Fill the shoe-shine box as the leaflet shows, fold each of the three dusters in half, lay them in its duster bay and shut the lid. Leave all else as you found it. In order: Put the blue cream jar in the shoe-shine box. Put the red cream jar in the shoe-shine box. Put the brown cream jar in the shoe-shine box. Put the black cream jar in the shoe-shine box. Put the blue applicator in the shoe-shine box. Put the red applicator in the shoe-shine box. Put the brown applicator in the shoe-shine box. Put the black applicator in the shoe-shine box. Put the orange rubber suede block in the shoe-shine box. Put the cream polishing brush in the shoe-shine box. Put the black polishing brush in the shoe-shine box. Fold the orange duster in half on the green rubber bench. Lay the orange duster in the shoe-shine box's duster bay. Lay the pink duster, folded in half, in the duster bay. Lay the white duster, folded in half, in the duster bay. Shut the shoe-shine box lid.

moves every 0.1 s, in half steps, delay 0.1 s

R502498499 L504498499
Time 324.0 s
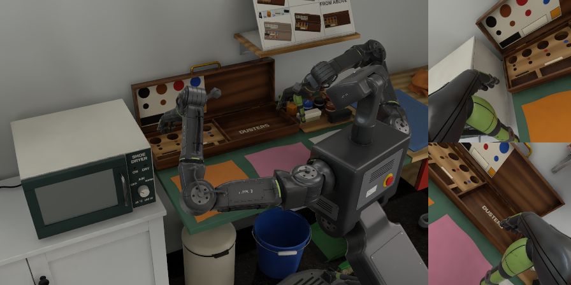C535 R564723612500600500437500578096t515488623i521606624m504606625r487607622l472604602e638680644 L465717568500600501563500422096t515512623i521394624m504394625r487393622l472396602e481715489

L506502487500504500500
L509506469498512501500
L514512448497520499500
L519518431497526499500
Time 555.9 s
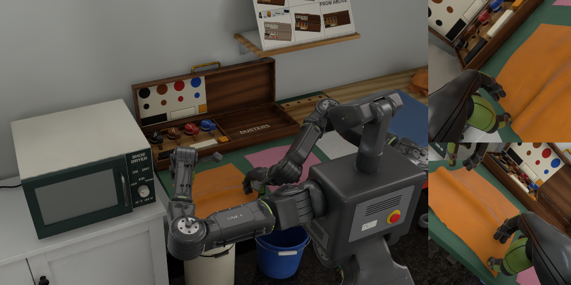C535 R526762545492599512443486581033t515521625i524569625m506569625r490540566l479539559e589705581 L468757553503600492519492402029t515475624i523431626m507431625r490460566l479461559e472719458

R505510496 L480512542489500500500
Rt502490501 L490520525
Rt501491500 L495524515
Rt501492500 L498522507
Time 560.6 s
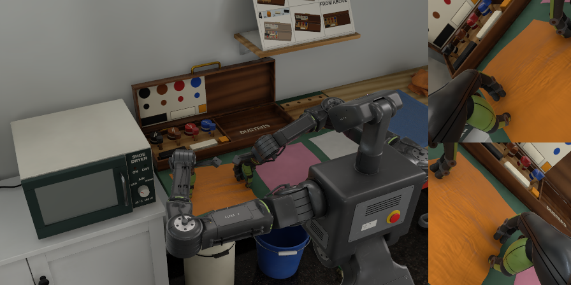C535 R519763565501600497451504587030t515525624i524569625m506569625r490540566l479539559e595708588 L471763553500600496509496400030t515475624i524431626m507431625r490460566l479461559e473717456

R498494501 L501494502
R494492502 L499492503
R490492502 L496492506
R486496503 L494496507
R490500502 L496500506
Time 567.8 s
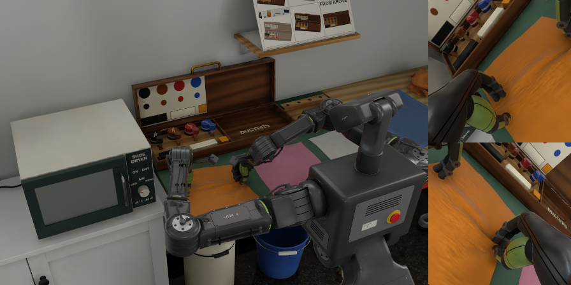C535 R517763565501600497452503588000t517543621i523558625m506556624r490543556l478542551e593708587 L469763555501600493509493401029t515475624i524431625m506431625r490460566l479461560e472719459

L508504482
L508504482
L507506480
L507506480i500505499
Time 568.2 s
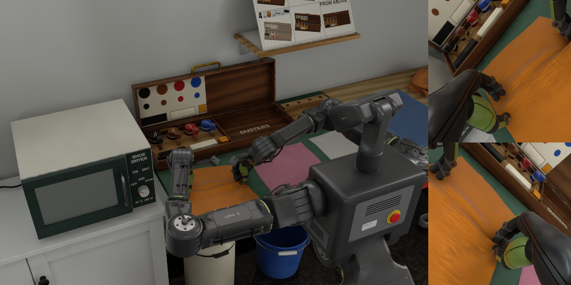C535 R517763565501600497452503588000t517543621i523558625m506556624r490543556l478542551e593708587 L470762552501600494509494401032t515475624i524427626m506431625r490460566l479461560e473717456

L509504479i500507499
L509504484i499508498
Li499508498
hold
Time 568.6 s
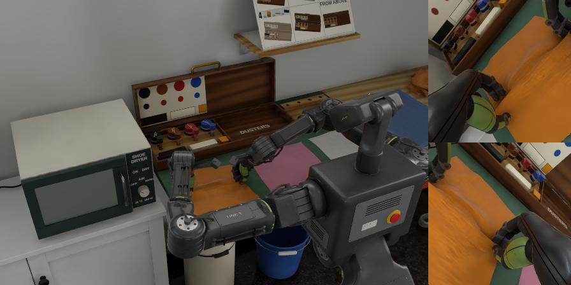C535 R517763565501600497452503588000t517543621i523558625m506556624r490543556l478542551e593708587 L471763549501600493509493401030t515475624i524430625m506431625r490460566l479461560e475714453

Li500502500
Li500498501
L502502499t500495500i500502501m500505500
L502502499500500500500
L503502501502500499500t500495500i500505500m500505500
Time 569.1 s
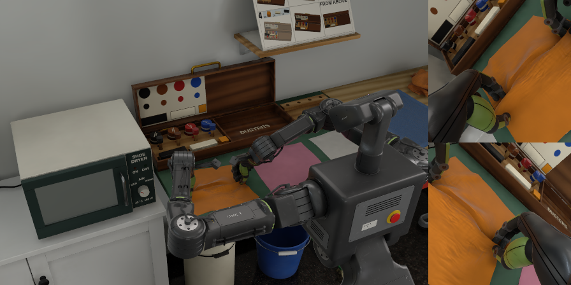C535 R517763565501600497452503588000t517543621i523558625m506556624r490543556l478542551e593708586 L471763549501600493509493401025t515473624i523435625m506432625r490460566l479461560e475715453

L503502501t500496500i500505500m500505500
L501504502502500499500t500496500i500505500m500505500
L501504502503500501500t500496500i500505500m500505500
L503502501t500496500i500506500m500505500
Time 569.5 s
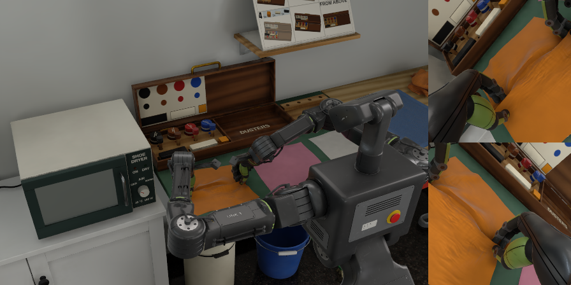C535 R517763565501600497452503588000t517543621i523558625m506556624r490543556l478542551e593708586 L471763550501600495509495401016t515468624i523440626m506436625r490460566l479461560e475714453

L503502501500500500500t500496500i500506500m500505500
L501504502502500499500t500496500i500507500m500506500
L503504501t500495500i500508499m500506500
L502504499502500499500t500495500i500508498m500506500
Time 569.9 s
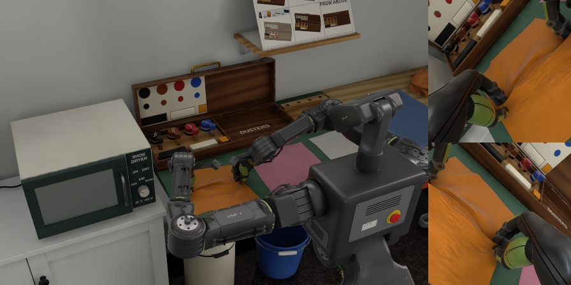C535 R517763565501600497452503588000t517543621i523558625m506556624r490543556l478542551e593708587 L471763551501600497509497400004t515463625i524446627m506443626r490460566l479461560e475714453

L504504499500500500500t500494500m500506499
Lt500497499i499504499m500502499
Lt500491497i498506498m500505498r500500499l500500499
L502502499t501486495i497509497m499506497r500500497l501500497
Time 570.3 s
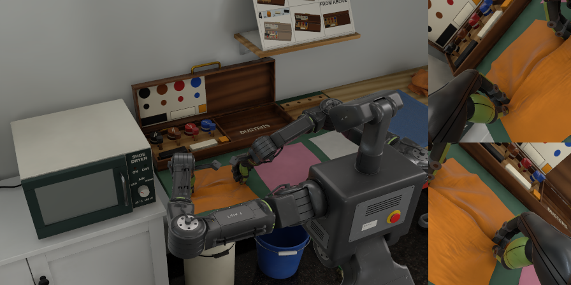C535 R517763565501600497452503588000t517543621i523558625m506556624r490543556l478542551e593708587 L471763551501600498509498400000t515462625i525448626m506447626r490460566l479461560e475714453

Lt502482494i496511496m499507497
Lr500500497l501499497
Lr500500497l501500498
Ll500500498
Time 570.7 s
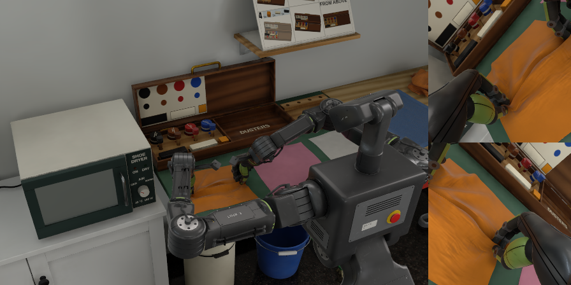C535 R517763565501600497452503588000t517543621i523558625m506556624r490543556l478542551e593708587 L471763551501600498509498400000t514461625i525449626m506448625r490460563l479460556e475714453

Lr500500497l500500498
R502500495 L502498499l500500498
R502494495 L502490499r500499497l500499498
R503486497t500505499 L502482499l500499498
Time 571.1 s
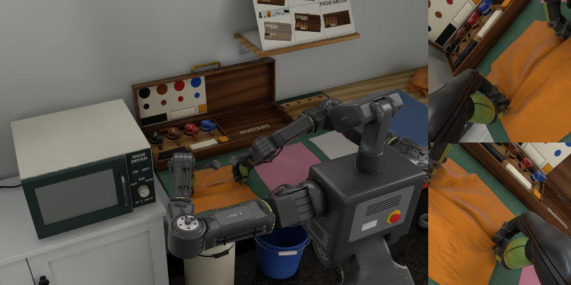C535 R517763564501600497451504587000t517543621i523557624m506556624r490543556l478542551e593708586 L471762551501600497509497400000t514461625i524450626m506448625r490460559l479460553e475714453

R504480500 L502478499r500499498
R503476501 L503476501l500499499
R502474499t500506498m500497499 L503474501m500507497r499499498l500499499
R502472499i499495499 L503472501
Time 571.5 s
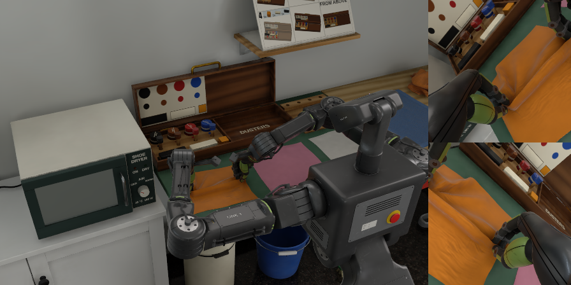C535 R517759564501600497451504587000t517544622i523557624m506556624r490543556l478542551e594707586 L471759551501600497509497400000t514461625i524450626m506448625r490459557l478459552e475714453

R502472499m500496499 L502472499r499499499
R503472501 L502472499r500499499
R503472501i499494498 L502470499
R503478501t500507497m500496498e500480494 L503476501
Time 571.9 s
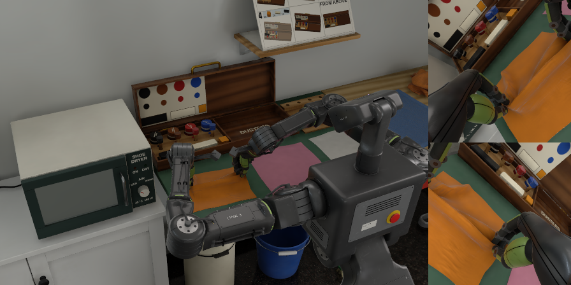C535 R517753564501600497451504587000t516543622i523556625m506555624r490543556l478542551e594704586 L471753551501600497509497400000t514461625i524450626m506448625r490458556l478458551e475715454

R502488499
hold
hold
hold
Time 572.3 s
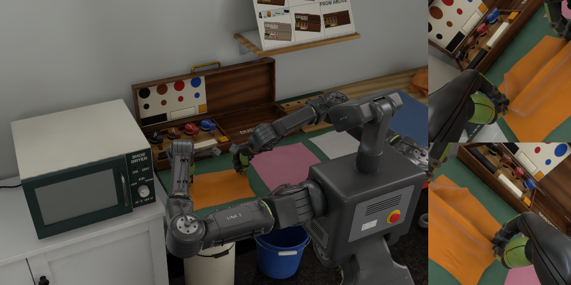C535 R517751564501600497451504587000t517543622i523556625m506555624r490543556l478542551e594701585 L471751551501600497509497400000t514461625i524450626m506448625r490457556l478458551e474715454

L504498499
R502496499 L504496499
R503484501 L503484501
R503468503e503470490 L503468503
R506452504503498501500e510450488 L503452503503500501500
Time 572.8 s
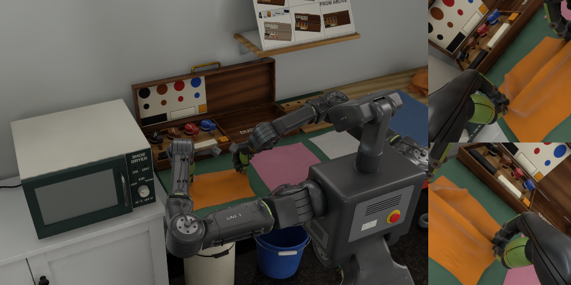C535 R517749565502600497451504587000t517543622i523556625m507555624r490543556l478542551e595698585 L471748551501600497509497400000t514461625i524450626m506448625r490457556l478458551e474716455

R506440504e513442482 L503442503
R506436504e512442481 L505436502501498502500
R506436504503498501500e511454483 L506438504501498502500
R510442509e517458487 L509444507
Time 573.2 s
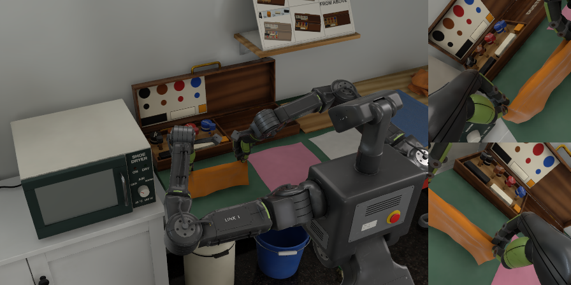C535 R518737565501600498450502587000t517543622i523556625m507555624r490543556l478542551e597689582 L471737552500600499510499400000t514461625i524450626m506448625r490457556l478458551e472718459

R516450513e522458490 L515452511502498499500
R522460519501498502500e528468500 L524460519
R531470525 L532470522
R539482530500498500500 L541482529501498502500
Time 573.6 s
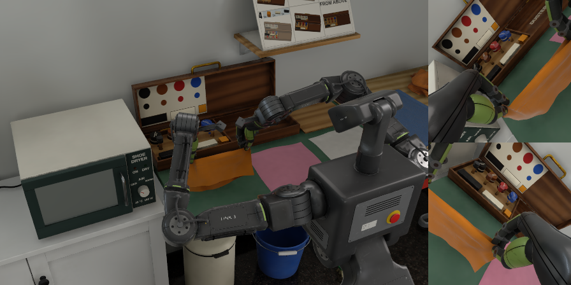C535 R521728569500600499449501586000t517543622i523556625m507555624r490543556l478542551e603680581 L475728554500600500511500401000t514461625i524450626m506448625r490457556l478458551e469722468

R544488537502498499500 L545490534
R547496538 L550494535
R549498539500498500500 L550496535500498500500
R551496538500498500500 L550496535
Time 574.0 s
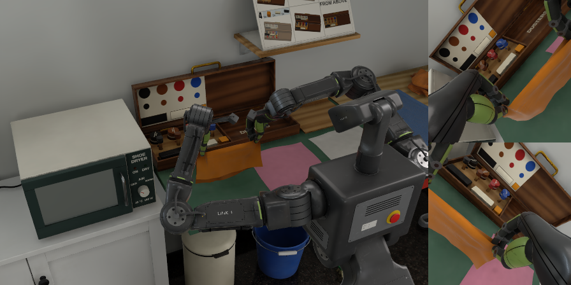C535 R530726576500600500448500585000t517543622i523556625m507555624r490543556l478542551e612679587 L484726562500600500512500401000t514461625i524450626m506448625r490457556l478458551e468725481

R549496539500498500500 L552496536502498499500
R549496539500498500500 L552496536503498501500
R549496539502498499500 L552498536
R549496539502498499500 L551496534500498500500
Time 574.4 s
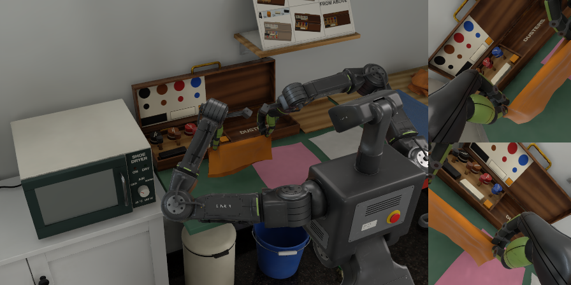C535 R540726585500600500446500584000t517543622i523556625m507555624r490543556l478542551e624680594 L495726569500600501514501401000t514461625i524450626m506448625r490457556l478458551e468727494

R549498539500498500500e553520527 L551496534502498499500
R551498538501498502500e553524527 L551496534503498501500e510488548
R551496538 L552496536503498501500e509476541
R549496539502498499500 L551496534e513480546
